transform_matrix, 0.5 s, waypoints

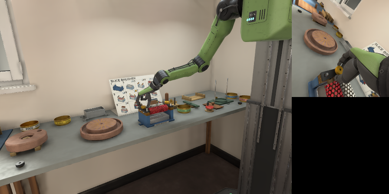R 429 -472 123, 4 -12 -99, 73 -67 11, 30, tips 15 24 125, 24 70 125, 6 69 125, -10 41 64. Base. Camera 829 452 438, -40 -88 -25, -90 42 -5
matrix: 0.679 0.733 0.038 0.429 0.732 -0.671 -0.120 -0.472 -0.063 0.109 -0.992 0.123; gripper: 0.030; thumb: 0.015 0.024 0.125; index: 0.024 0.070 0.125; middle: 0.006 0.069 0.125; ring: -0.010 0.041 0.064
base: 0.000 0.000 0.000

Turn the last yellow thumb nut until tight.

matrix: 0.679 0.734 0.038 0.429 0.732 -0.671 -0.120 -0.473 -0.063 0.109 -0.992 0.123; gripper: 0.010; thumb: 0.016 0.036 0.122; index: 0.023 0.065 0.125; middle: 0.006 0.062 0.124
